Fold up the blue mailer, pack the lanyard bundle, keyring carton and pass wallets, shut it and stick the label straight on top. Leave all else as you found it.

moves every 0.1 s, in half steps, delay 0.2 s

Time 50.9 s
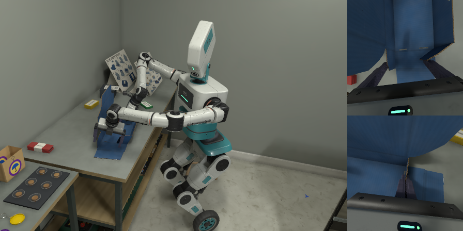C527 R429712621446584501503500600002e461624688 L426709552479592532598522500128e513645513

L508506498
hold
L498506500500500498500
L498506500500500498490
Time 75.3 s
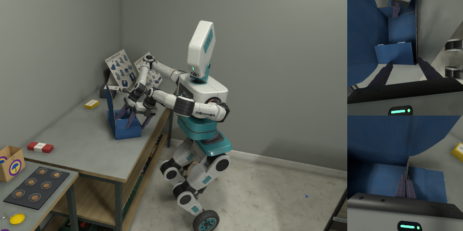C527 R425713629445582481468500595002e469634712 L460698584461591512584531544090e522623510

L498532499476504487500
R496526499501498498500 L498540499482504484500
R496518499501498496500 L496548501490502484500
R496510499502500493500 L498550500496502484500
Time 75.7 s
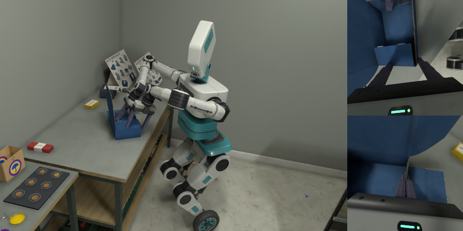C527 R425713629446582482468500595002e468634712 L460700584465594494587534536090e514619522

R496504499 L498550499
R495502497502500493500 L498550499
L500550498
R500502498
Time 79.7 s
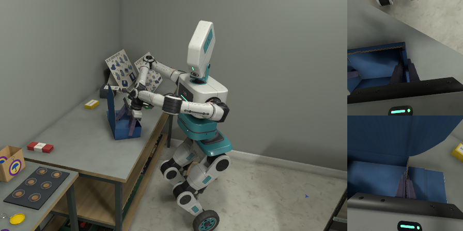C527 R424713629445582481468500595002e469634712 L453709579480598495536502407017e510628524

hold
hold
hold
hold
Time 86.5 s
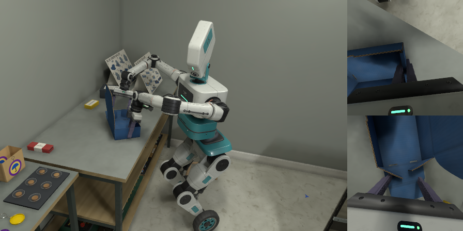C527 R426710643486596474402483490090e476634722 L452712579479598492537500407009e509630525

R519506450501490498500
R518504448
R518504446
R521504443502500500500
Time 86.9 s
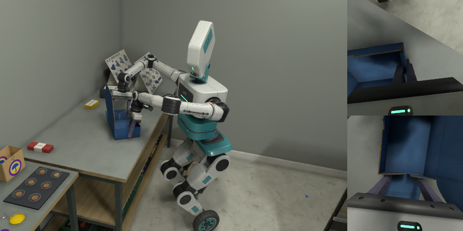C527 R429711632494597475408485465090e469632712 L452712579479598492537500407009e509630525

R518504448
R502504465
R485502487500502498500
R481500517
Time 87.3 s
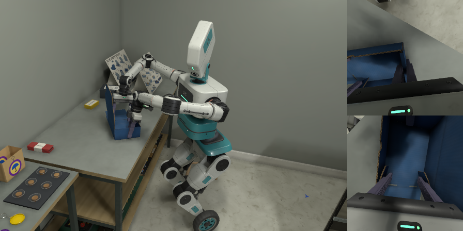C527 R433711622494597476408485465090e466630706 L452712579479598492537500407009e509630525

R484496543e516502533
R479490567e526502549
R477486582e535506559
R477486590
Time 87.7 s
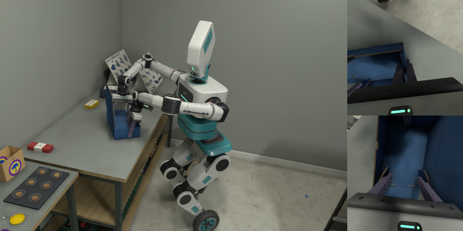C527 R430711625495597476407486465090e466631707 L452712579479598492537500407009e509630525

R479488592499500496500
R486492592498500492500
R495498596500500490500
R499500597499500486500 L500524498504500499500
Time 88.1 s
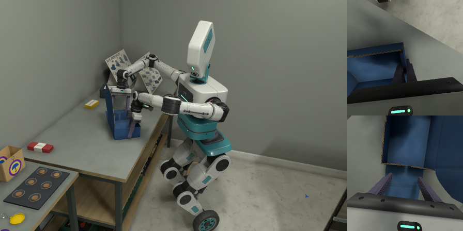C527 R426707646496597474407487466090e476635723 L452712579479598492537500407009e509630525

R501500598496500484500 L500524498509500502500
R503500596497498486500 L500524498511500502500
R503500586499498488500 L500524498509500502500
R499502556500500490500e510500508
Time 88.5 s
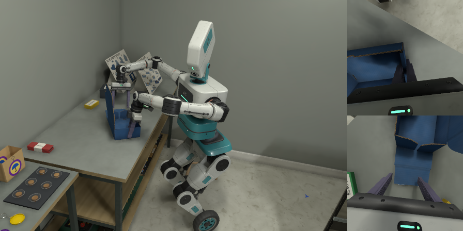C527 R426706665504596472406494466090e482639730 L452712579478597495537503407009e510630523

R497502523
hold
hold
hold
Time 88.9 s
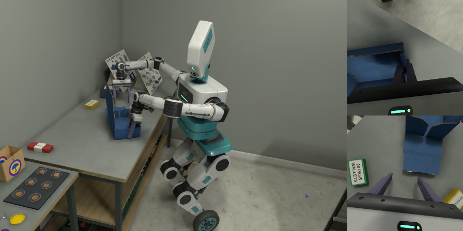C527 R426706678511595470406500465090e486641732 L452712578477597498537507407009e511631521

hold
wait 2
R500502498
hold
R498502499
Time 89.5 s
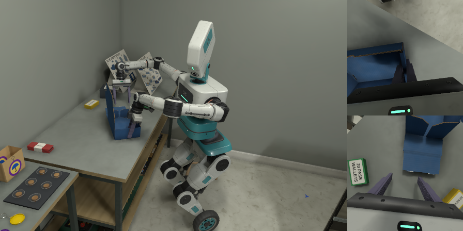C527 R426706678511595471406500465090e486640732 L452712578477597498537507407009e511631521

hold
R498504499
R494516493498498499500
R491530490493496498500
R494530491495498497500
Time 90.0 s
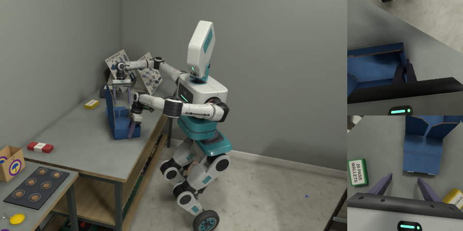C527 R426707677511595470406500465090e485641732 L452712578477597498537507407009e511631521

R500522492
R506512482
R508502473
R505486478
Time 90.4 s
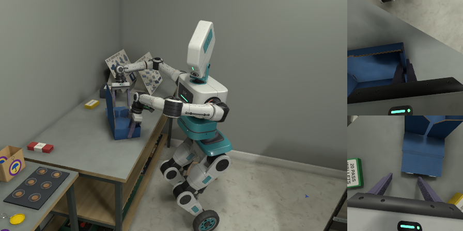C527 R426712676512594468407500464090e484641731 L452712578477597498537507407009e511631521

R502470485
R505462480
R510464473
R519486467500496498500 L498524500504502499500
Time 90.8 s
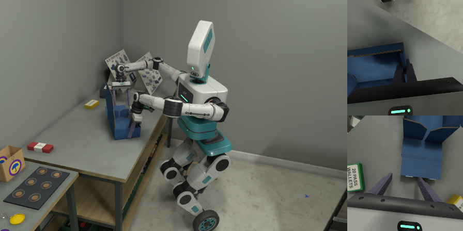C527 R427707672511594469406500465090e484641731 L452712578477597498537506407009e511631521

R526510463502496500500
R530534464504496499500
R531546468504498499500
R528542472504498501500e500500500
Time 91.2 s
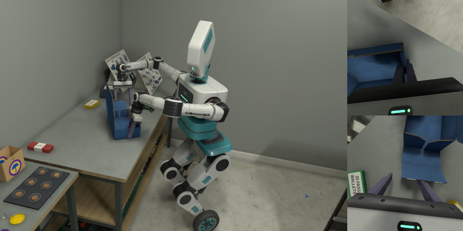C527 R431706666511595470407499465090e484640731 L452712578477597498536506407009e511631521

R523528476e497496497
R517514475
R510504475
R505488480498498499500
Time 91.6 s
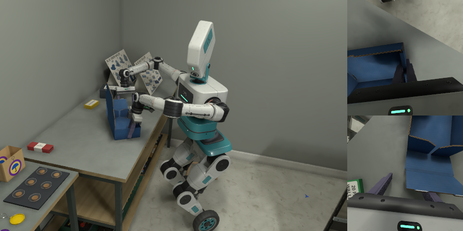C527 R437713660511595472407500464090e484640731 L452712578477597498536507407009e511631520

R503476487495500497500
R502470489492500500500
R502470485489500505500
R506472476489506507500
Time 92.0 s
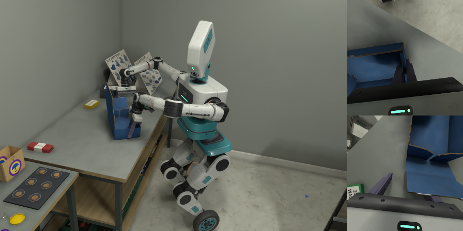C527 R439709657512594469407500464090e483640730 L452712578477597499536508407009e511631520

R513476468491514506500
R515484461491520506500 L498524500495500497500
R514488457491524506500 L498524500493500496500
R503488460492518510500 L499524502492500494500
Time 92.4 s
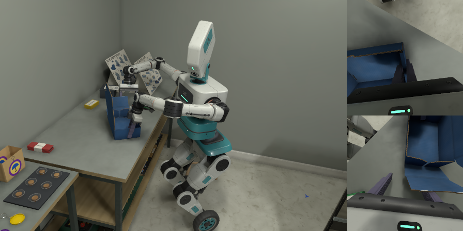C527 R442703650503592461404492474090e488641734 L452712578477597498536507407009e511631521

R490484461491510515500 L499524502493500496500
R479480466492502518500 L498524500495500495500
R475478473495494520500
R478484479497486519500 L500524500
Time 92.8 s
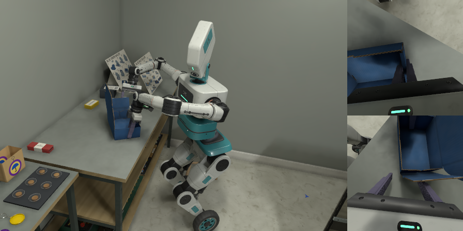C527 R441699642489589456403480483090e489641735 L452712578479598493537501407009e509630524

R485492481499484515500
R497500478502484510500
R506506474506488509500e484478483
R509512479513492509500e481474480
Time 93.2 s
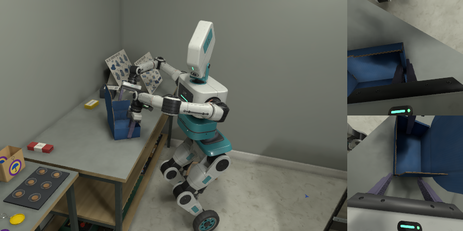C527 R438696638484587454408470475090e488641734 L452712579479598492537500407009e509630525

R507516486517494510500
R506516490514494505500
R504512493506496501500
hold
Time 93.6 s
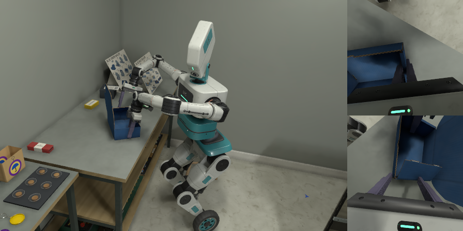C527 R439698635479590461412465468091e484636730 L452712579479598492537500407009e509630525

hold
R501514498513496503500
R503520497527496508500
R503528497529504507500
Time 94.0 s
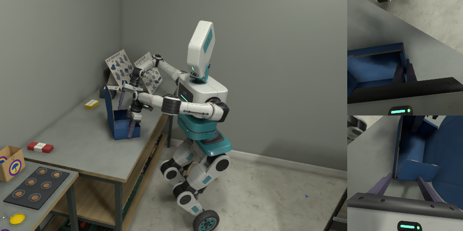C527 R439698634478590463413465466090e483635729 L452712579479598492537500407009e509630525

R503530497523510503500
R503532497516510498500
R504536499511508493500
R504536501508504490500
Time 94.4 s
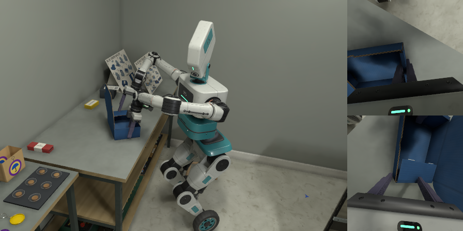C527 R440701633469593481414464464090e476629720 L452712579479598492537500407009e509630525

R502534501
R504522499501498487500
R505512497499496488500
R503510487494496485500
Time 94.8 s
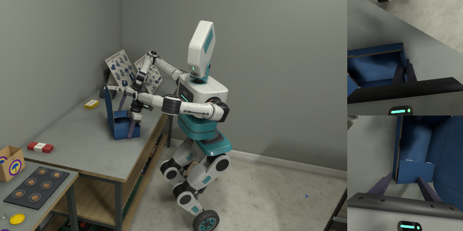C527 R440701633467593484413463466091e474627716 L452712579479598492537500407009e508630525

R503512477492494483500
R501520479496488483500
R499528488502482481500
R505530503509464485500
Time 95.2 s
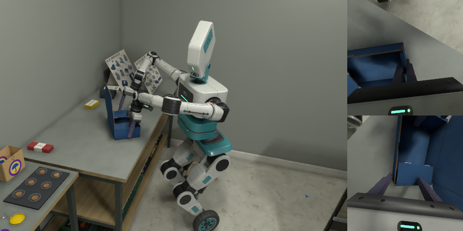C527 R440701630474594478413468464090e473628717 L452712579479598492537500407009e509630525

R511530520515444494500e499508502
R510532531519430502500e504506507
R500528535523426509500
R485522532524426513500
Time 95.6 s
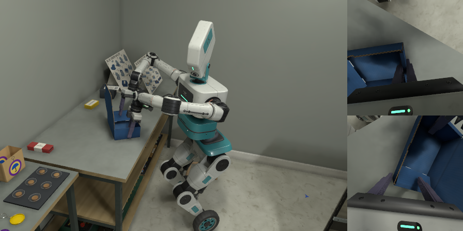C527 R442705632484596479433474431091e473629717 L452712579479598492537500407009e509630525

R477520524526424514500
R467518516526422514500
R461516510526420512500e484492475
R455514503525420510500e479490466
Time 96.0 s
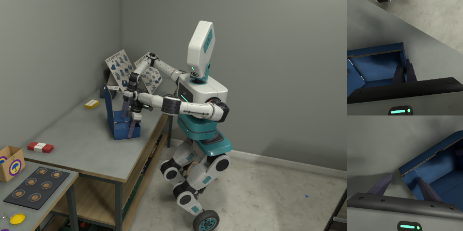C527 R438708636482597485478481404090e473631717 L452712579479598492537500407009e509630525

R456510496525426510500e479492464
R472508496516454506500e486496475
R488506501507484502500
hold
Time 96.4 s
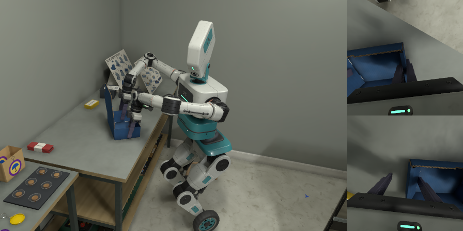C527 R430709636481598491535498406090e469629711 L452712579479598492537500407009e509630525

hold
hold
R501502494502502500460
R503500487502502500460
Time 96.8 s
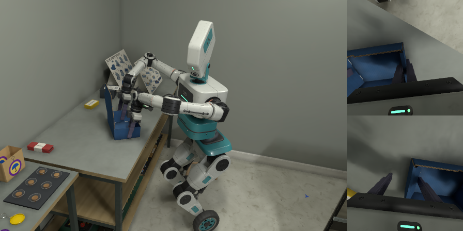C527 R430710636481598492537499407090e469629710 L452712579479598492537500407009e509630525

R504498483500500500460
R504498484
R503502489
R499502496502500500460
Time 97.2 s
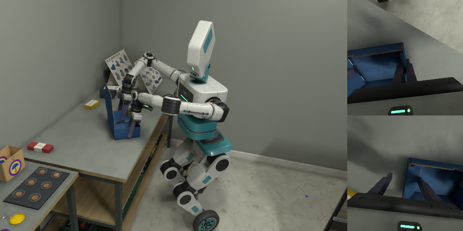C527 R431709633481598492537499407069e467628708 L452712579479598492537500407009e509630525

R496502501502500500460
R495502505500500500469
hold
hold
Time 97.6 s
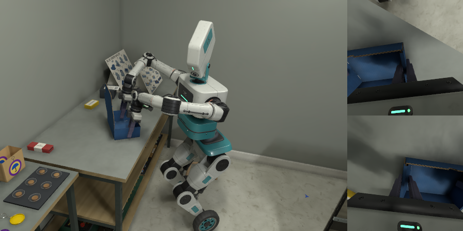C527 R432708632482598491537498407020e467628707 L452712579479598493537501407009e509630525

hold
hold
R499514496500500500497
R499520496
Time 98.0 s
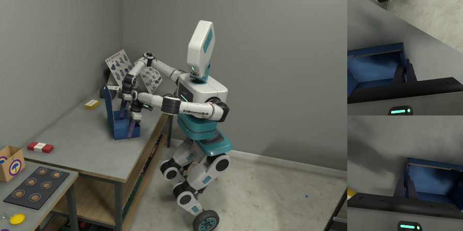C527 R431708633481598492537500407008e467628708 L452712579479598492537500407009e508630525

R499530496
R499538496
R499546496
R499552496
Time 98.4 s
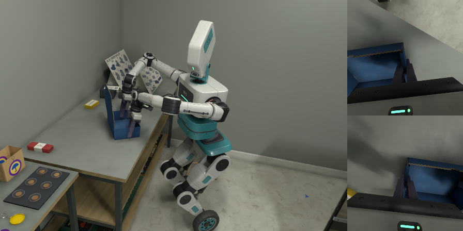C527 R431708633481598493537500407008e467628707 L452712579479598492537500407009e508630525

R501558496
R501566496
R501570498
R503570497
